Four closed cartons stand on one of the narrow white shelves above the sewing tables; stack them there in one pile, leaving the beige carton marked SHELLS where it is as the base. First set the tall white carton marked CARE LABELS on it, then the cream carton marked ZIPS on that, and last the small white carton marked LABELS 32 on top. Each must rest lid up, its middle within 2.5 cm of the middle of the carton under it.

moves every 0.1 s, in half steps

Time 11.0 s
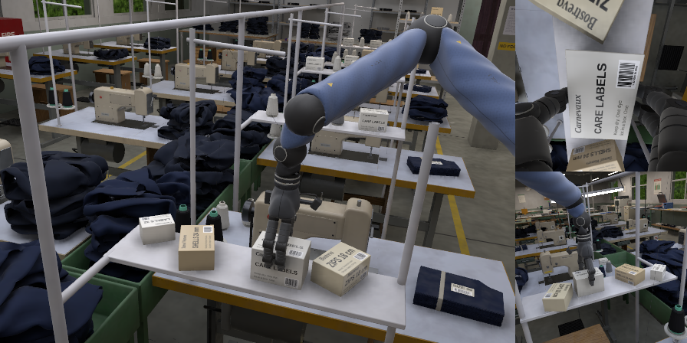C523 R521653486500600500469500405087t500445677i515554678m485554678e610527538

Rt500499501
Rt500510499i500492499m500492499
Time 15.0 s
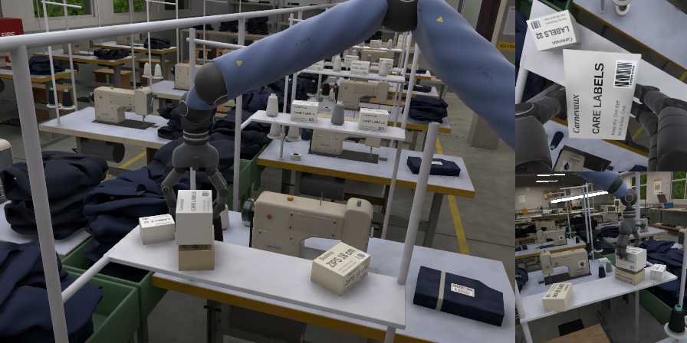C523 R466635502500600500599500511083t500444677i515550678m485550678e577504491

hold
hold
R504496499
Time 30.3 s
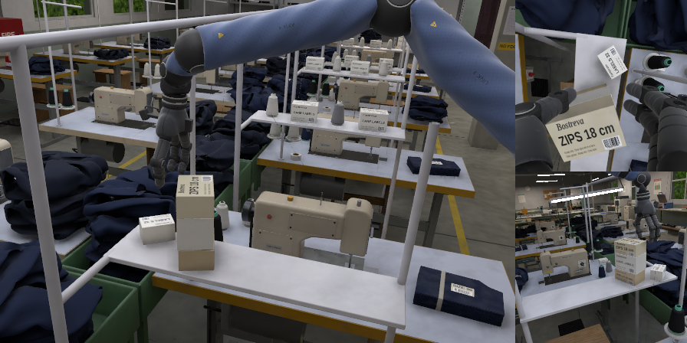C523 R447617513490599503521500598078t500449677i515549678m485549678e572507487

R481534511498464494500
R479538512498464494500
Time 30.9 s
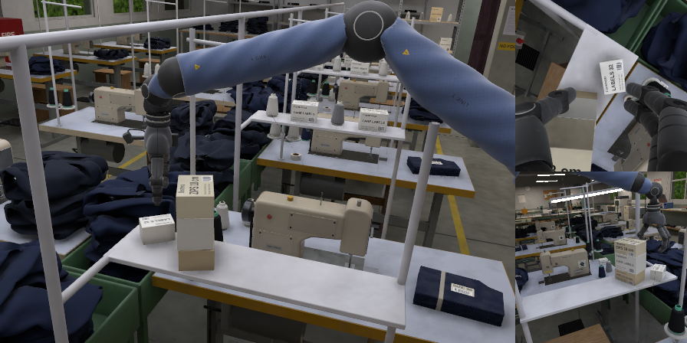C523 R439631518497600499481500598078t500449677i515549678m485549678e558519480

R470554517501466497500
R467560521501472497500
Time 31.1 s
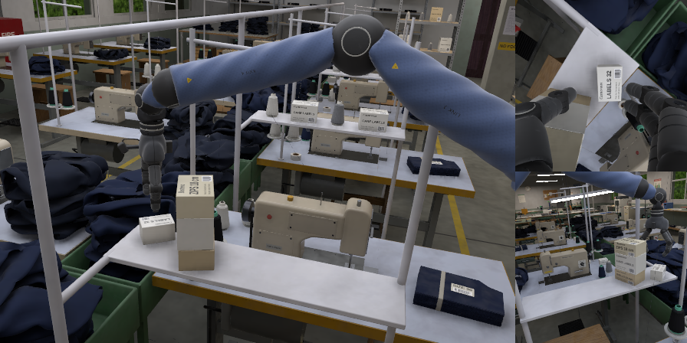C523 R435637520499600499469500595078t500449677i515549678m485549678e553526478

R467560521502480499500
R478550515500490500500
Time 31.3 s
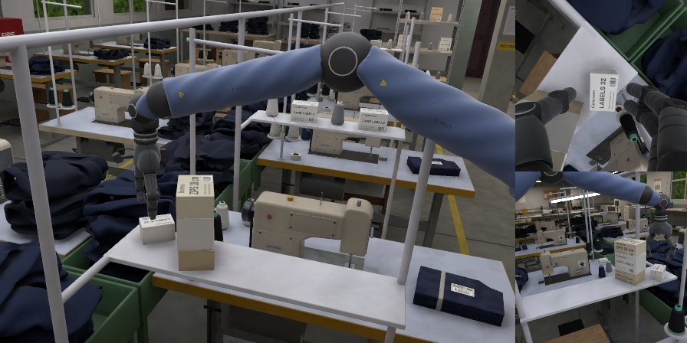C523 R432644522501600500463500593078t500449677i515549678m485549678e549534477

R491534505501496502500
R500514500
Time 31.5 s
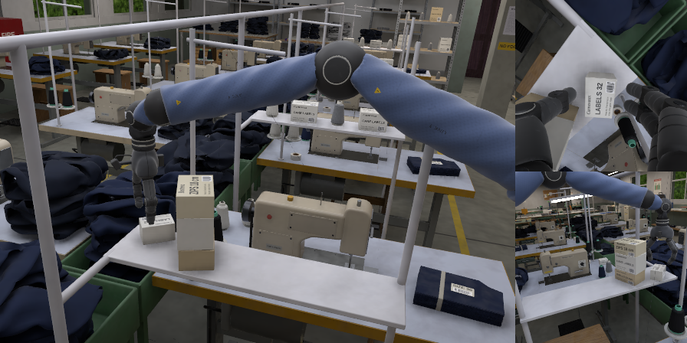C523 R431648523501600500462500593078t500449677i515549678m485549678e547538477

R503500497
hold
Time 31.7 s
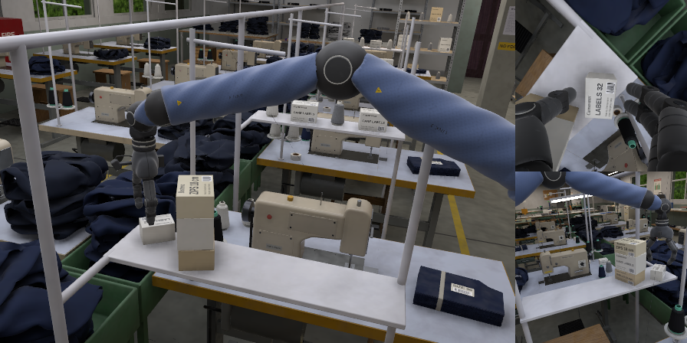C523 R431648523500600500462500593078t500449677i515549678m485549678e547538477

hold
R511506500
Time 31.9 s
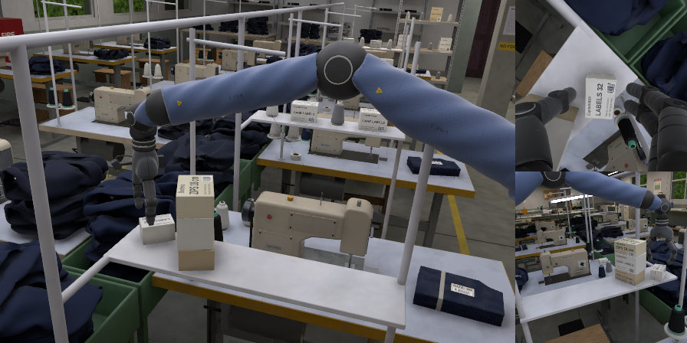C523 R431648523500600500462500593078t500449677i515549678m485549678e547538477

R517516500
R518530502
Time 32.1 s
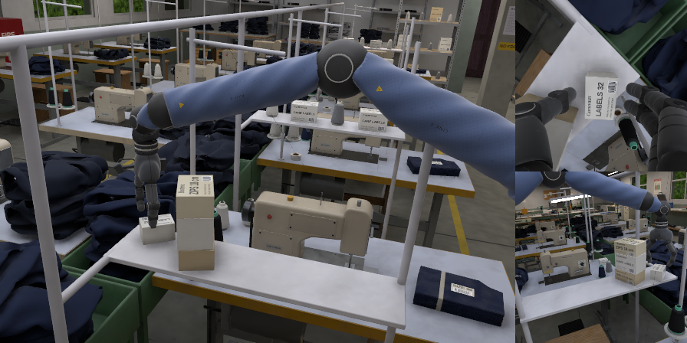C523 R432651523500600500462500593078t500449677i515549678m485549678e547538478

R513540500
R508544499
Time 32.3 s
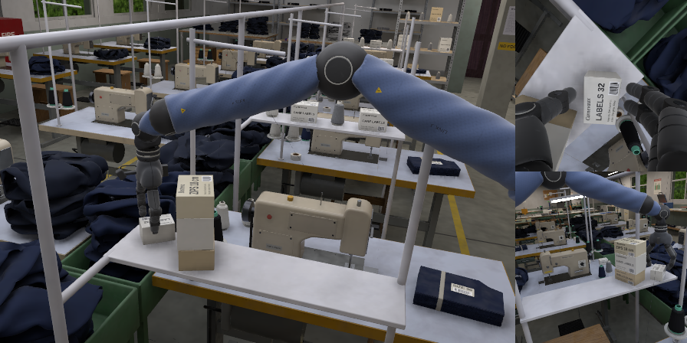C523 R433656523500600500462500593078t500449677i515549678m485549678e547539479

R504540499
R504528499
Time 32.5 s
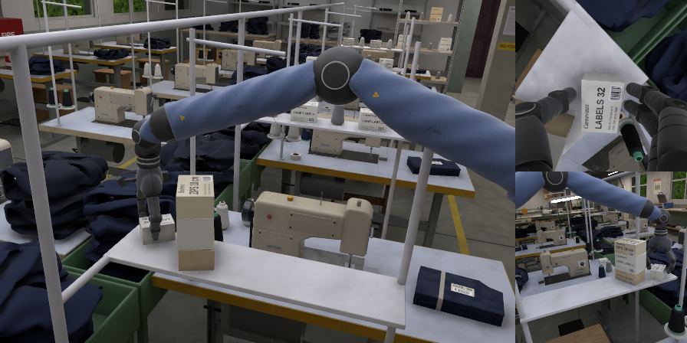C523 R433661523500600500462500593078t500449677i515549678m485549678e546542480

R504518499
R506506498
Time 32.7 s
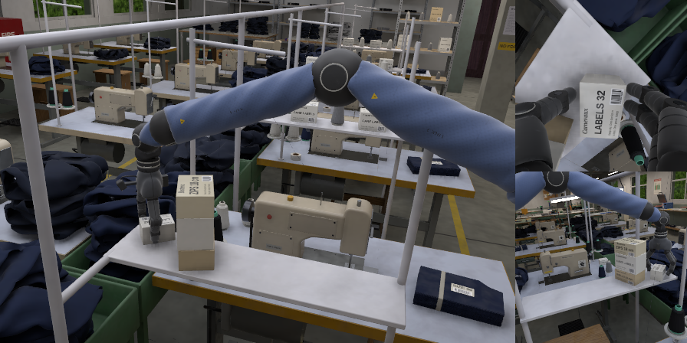C523 R433663523500600500462500593078t500449677i515549678m485549678e546543480

hold
hold
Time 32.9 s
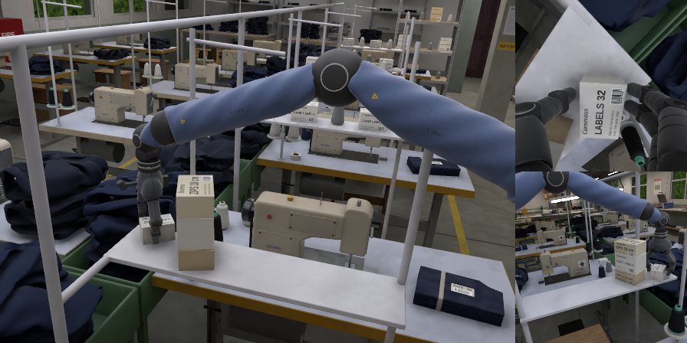C523 R433662523500600500462500593078t500449677i515549678m485549678e546543480

hold
R506496498501500497500
R508496499504500492500
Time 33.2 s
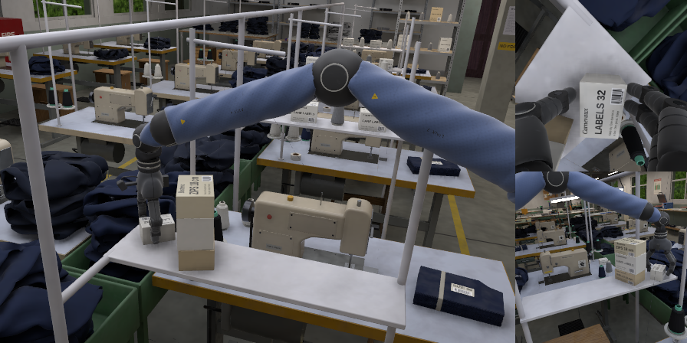C523 R433662523501600500462500593078t500449677i515549678m485549678e546543480

R513496502506500487500
R518496504506500483500
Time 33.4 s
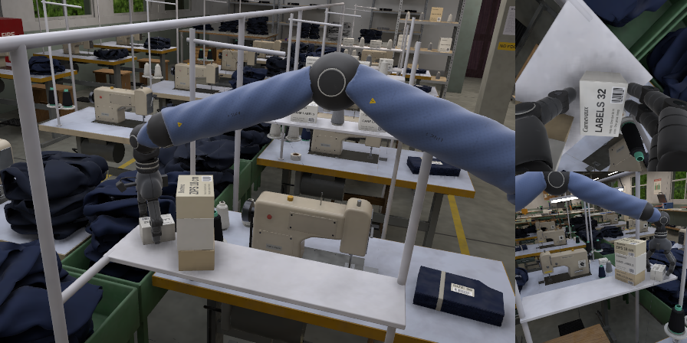C523 R434663524505600502462500593078t500449677i515549678m485549678e544545477

R526496507506500483500
R532496512505500485500
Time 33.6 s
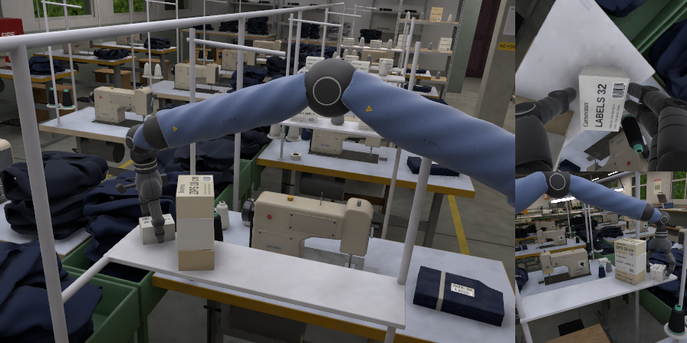C523 R437663525512599505462500593078t500449677i515549678m485549678e542547474

R532496512505500492500
R527496509502500495500
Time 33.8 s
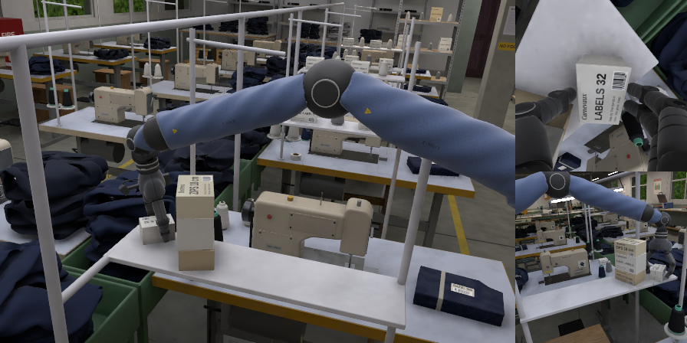C523 R440663526515599506462500593078t500449677i515549678m485549678e542547473

R518494502
hold
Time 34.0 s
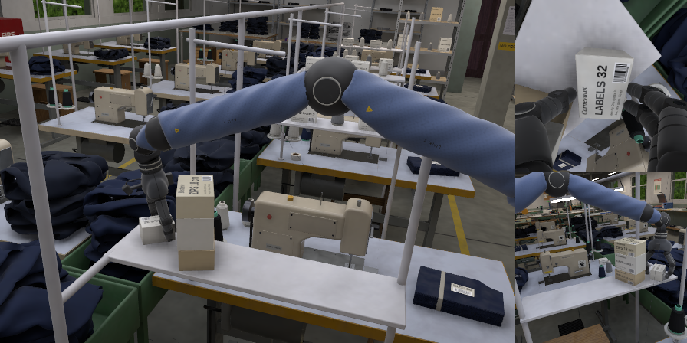C523 R442663527516599506462500593078t500449677i515549678m485549678e542546473

hold
hold
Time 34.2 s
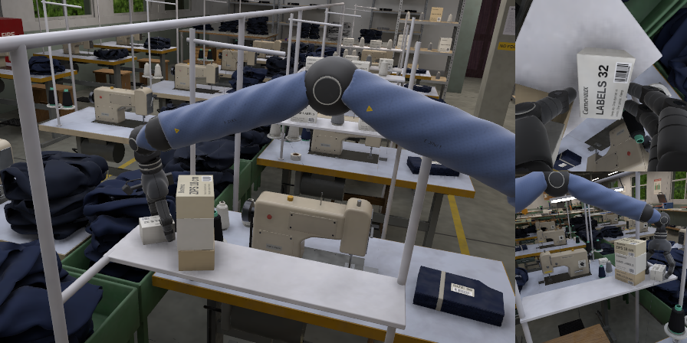C523 R442663527516598506462500593078t500449677i515549678m485549678e542546472

R504496499t500504500i500496500m500496500
Rt500512500i500488500m500488500
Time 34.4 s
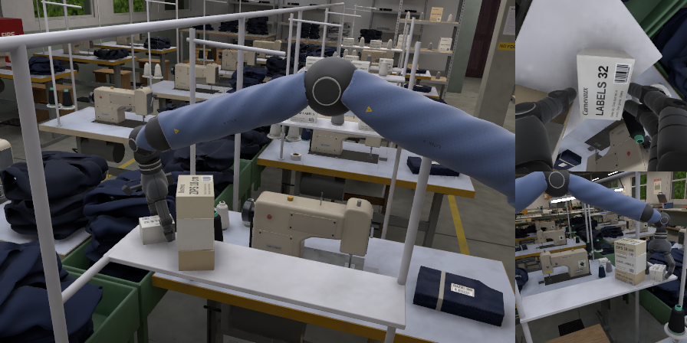C523 R442663527516598506462500593077t500450677i515548678m485549678e542546472

Rt500512500m500488500
Rt500512500i500488500m500488500
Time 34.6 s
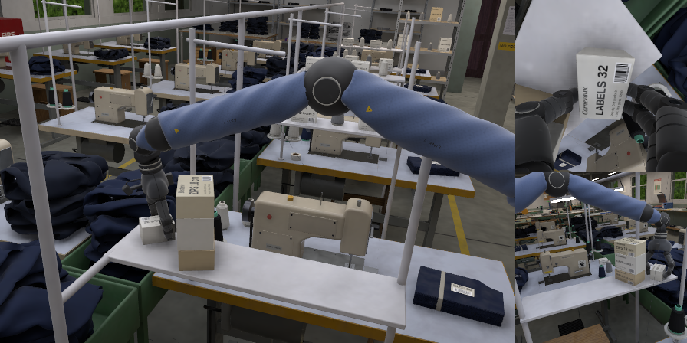C523 R442663527516598506463500593059t500458677i515540678m485540678e542546472

Ri500499500m500494500
Rt500506498i500496499m500496499
R504496499t500514496i500490498m500491498
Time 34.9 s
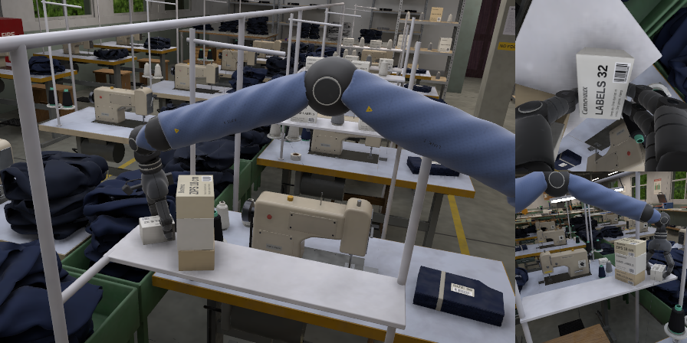C523 R442663527516598506463500593056t500460677i515539678m485539678e542546472

Rt500519495i500484497m500486497
R504492499i500485497
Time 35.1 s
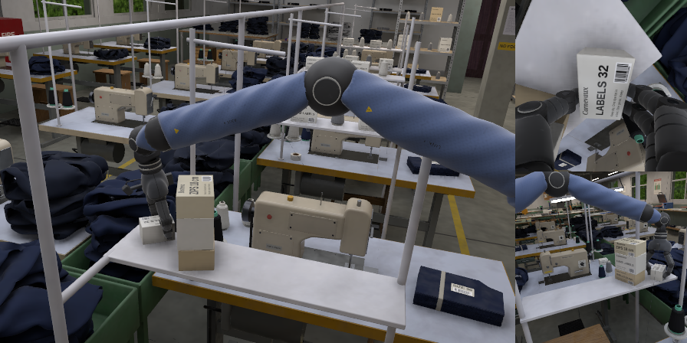C523 R442663527516598506462500593054t500462676i515538678m485538678e542546472

R504478499t500520495i500483497m500484497
R503456497
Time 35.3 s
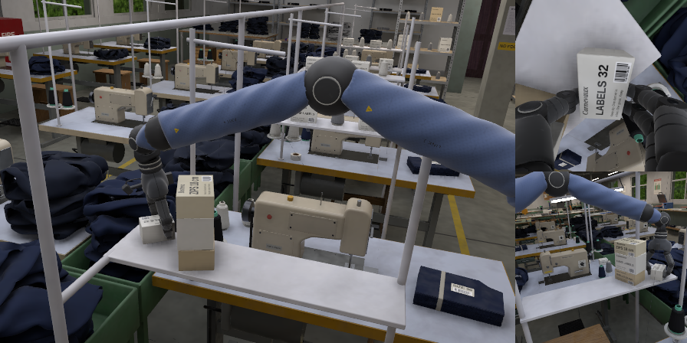C523 R442661527516598506463500593054t500462676i515538678m485538678e542545472

R505430496
R506410498
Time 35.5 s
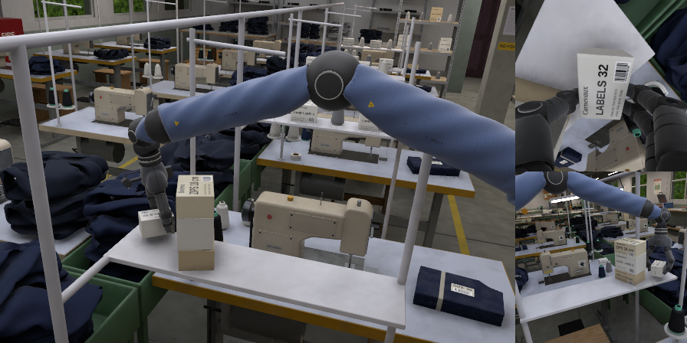C523 R442655527516598506462500593054t500462676i515538678m485538678e543541472

R504394499
R502388495500504500500
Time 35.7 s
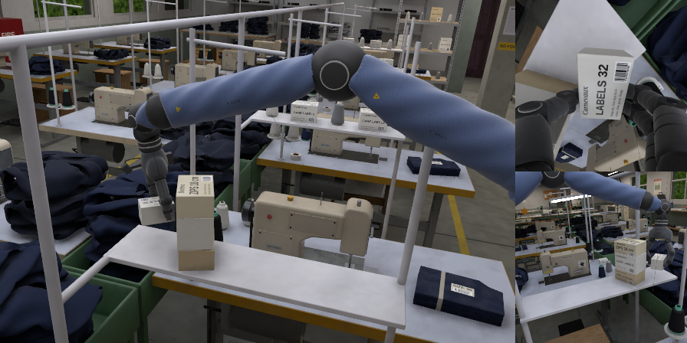C523 R442645527516599506462500593054t500462676i515538678m485538678e545536470

R501396485500516500500
R500410477500530500500
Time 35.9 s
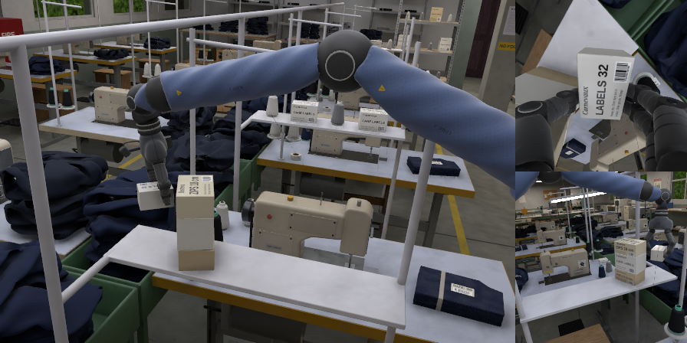C523 R441634526516599505467500594054t500462676i515538678m485538678e546532469

R499428473502536499500
R498446471501538497500
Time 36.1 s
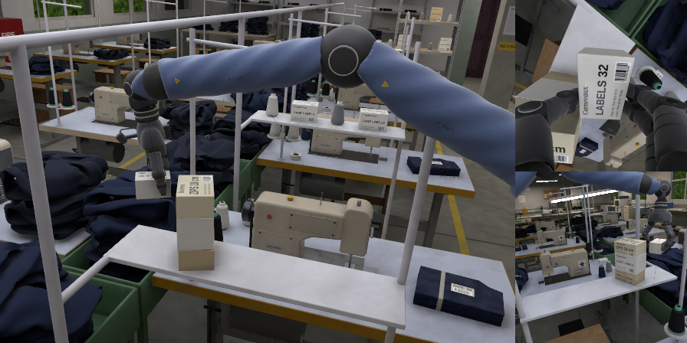C523 R441626523516599504480500598054t500462676i515538678m485538678e547530467

R498462471499538498500
R498468471498538501500
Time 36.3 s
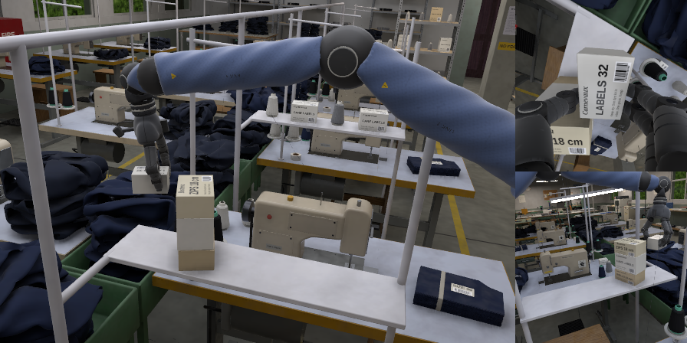C523 R440622520517598501494500600054t500462676i515538678m485538678e546531466

R500470470500538500500
R500472470500538500500
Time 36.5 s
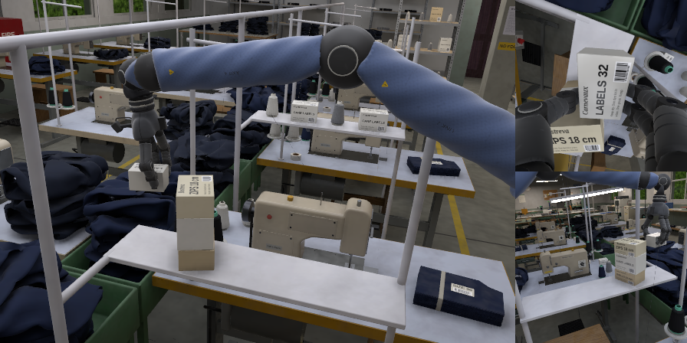C523 R440619517517599499508500600054t500462676i515538678m485538678e546530466

R499478468500538500500e479542495
R500480470500536500500e477544496
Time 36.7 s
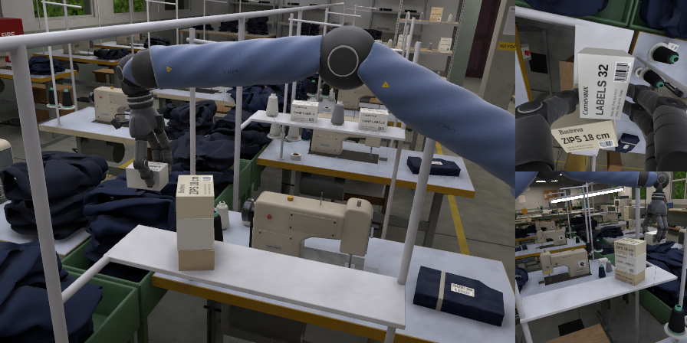C523 R439617514516599497522500597054t500462676i515538678m485538678e546531465

R500482470500536500500
R500482470498538501500
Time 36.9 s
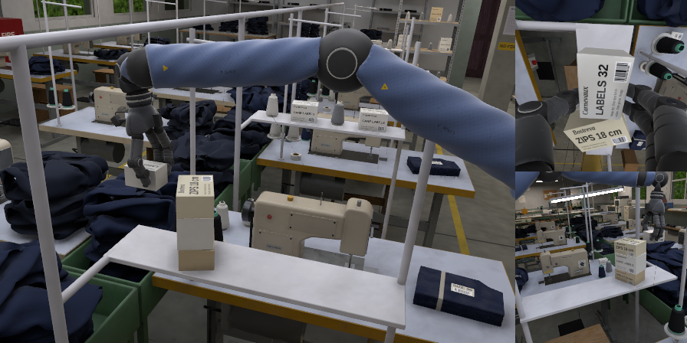C523 R438616511516599494535500594054t500462676i515538678m485538678e545532464

R502482471498538501500
R504480471500538500500
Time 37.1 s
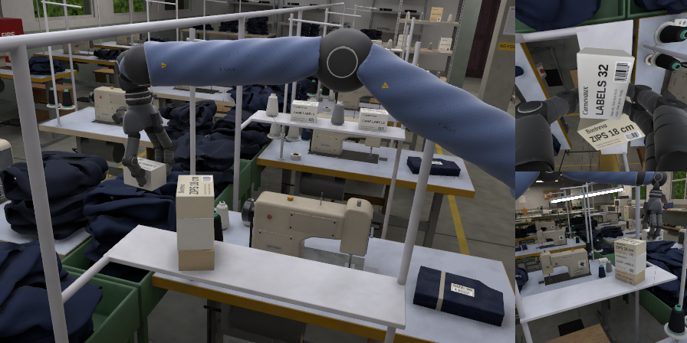C523 R438614508514599492548500588054t500462676i515538678m485538678e545531464

R504480471500538500500
R506480470499538498500e483530494
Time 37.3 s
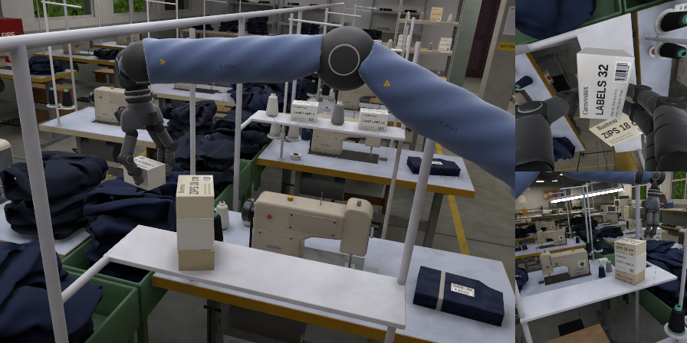C523 R438613505513599490560500580054t500462676i515538678m485538678e545530464

R509482473499538498500e485528495
R509482473500538500500e490520497
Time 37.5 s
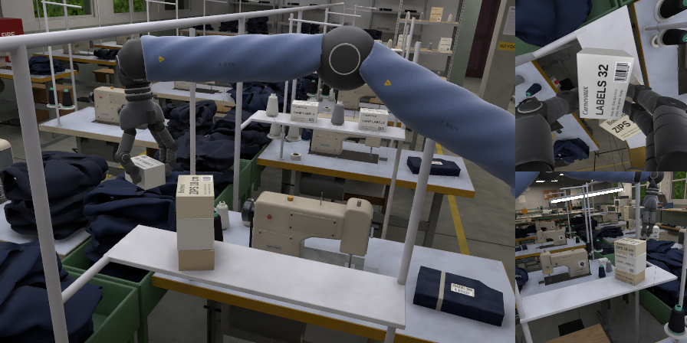C523 R438611502512598488571500571054t500462676i515538678m485538678e545530463

R514480476500538500500e494514502
R518478479500536500500e498506505
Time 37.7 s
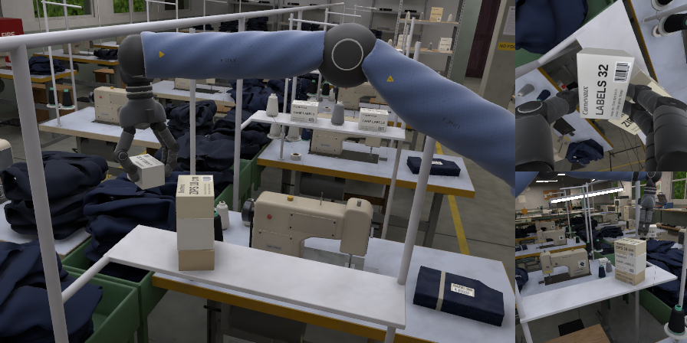C523 R439609500510599486580500560054t500462676i515538678m485538678e546529464

R525480480500536500500
R529478481500538500500e518482525
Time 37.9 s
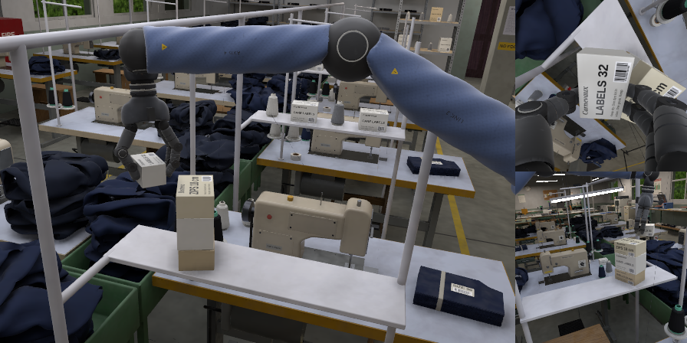C523 R441608498508599485587500549054t500462676i515538678m485538678e549526466

R539478486498538501500e528478543
R552478492498538501500e536480563
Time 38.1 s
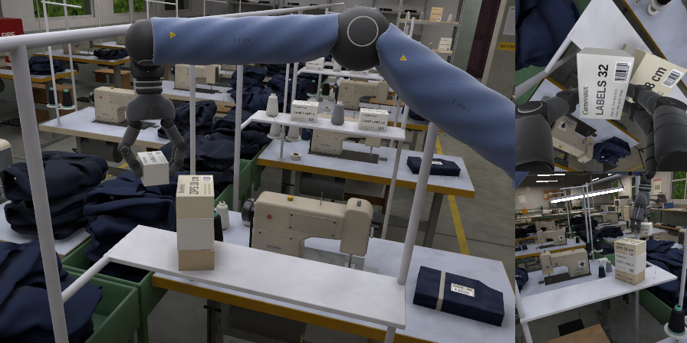C523 R444606496506599484593500536054t500462676i515538678m485538678e554521472

R561482497500536500500e546484579
R566484499499532498500e553488587
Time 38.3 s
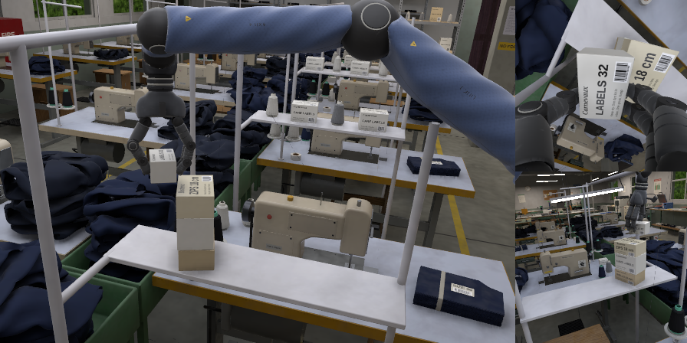C523 R449604495503599483597501523054t500462676i515538678m485538678e561517482

R571494502499524498500e556498588
R575504507499514498500e555506586
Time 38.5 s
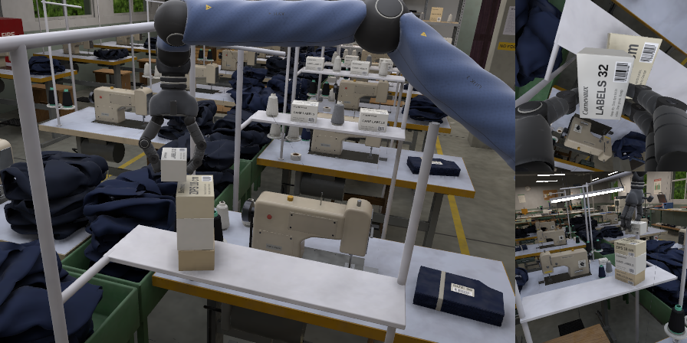C523 R456603496501599483599501513054t500462676i515538678m485538678e569516494

R567512509e546508566
R548512508e530500536
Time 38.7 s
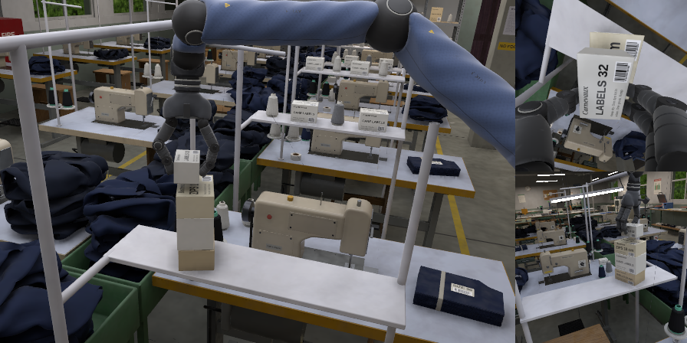C523 R463605497501598483599501511054t500462676i515538678m485538678e576516503

R529510504e512496509
R515504499e496500495
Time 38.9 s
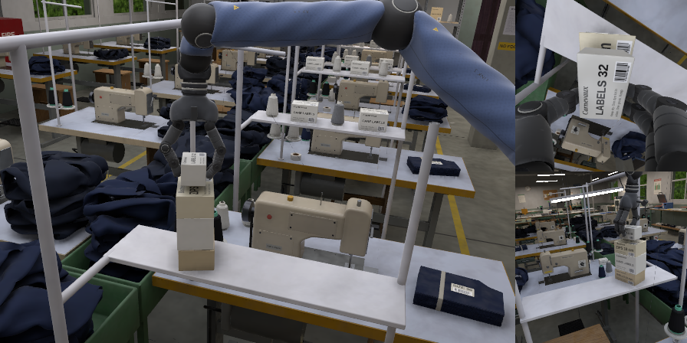C523 R466607497501598483599501511054t500462676i515538678m485538678e579515506

Re488506490
hold
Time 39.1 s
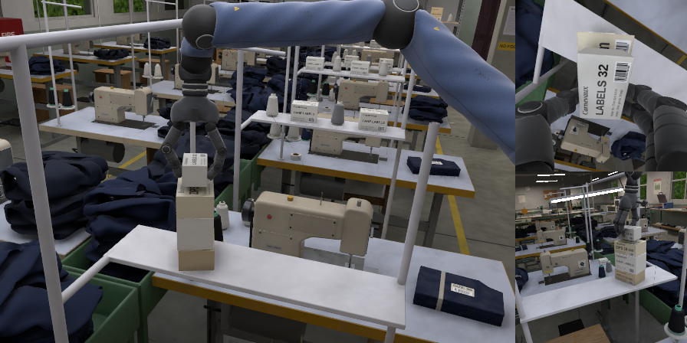C523 R466607497502598483599500511054t500462676i515538678m485538678e579515506

hold
R506494500
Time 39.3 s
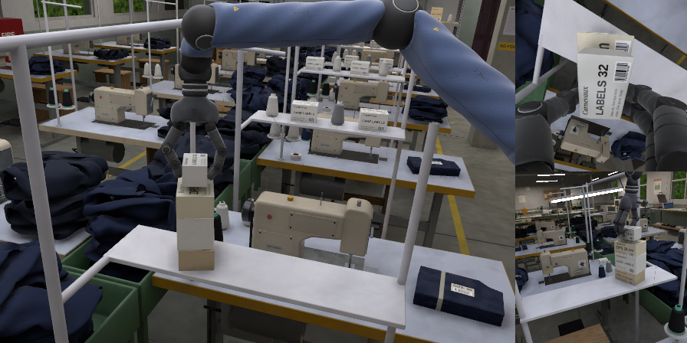C523 R467607497502598483599500511054t500462676i515538678m485538678e579515506

hold
R506494500
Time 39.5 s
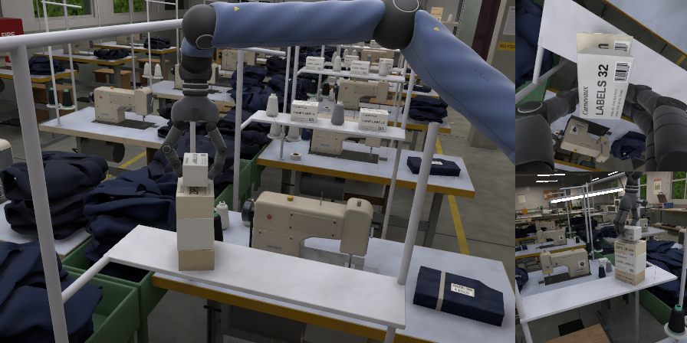C523 R467607498502598483599500511054t500462676i515538678m485538678e579515506

R506494500
hold
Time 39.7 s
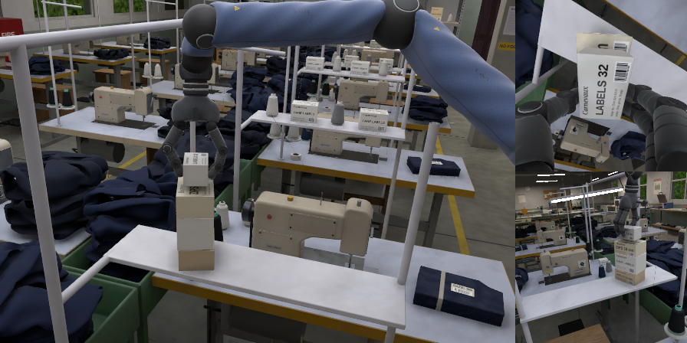C523 R467607498502598483599500511054t500462676i515538678m485538678e579515506

hold
hold
R504500499
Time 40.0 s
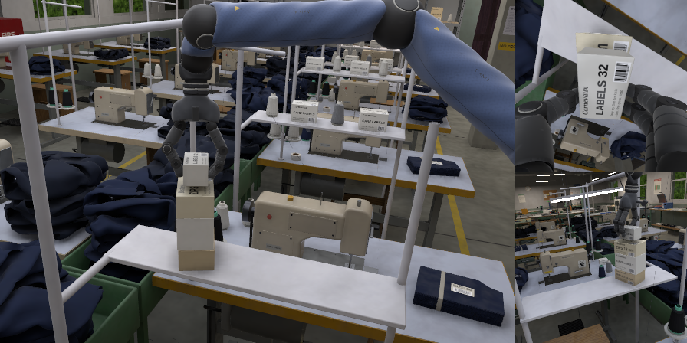C523 R467607498502598483599500511054t500462676i515538678m485538678e579515506

R504504501e493502492
R504508501e492498490
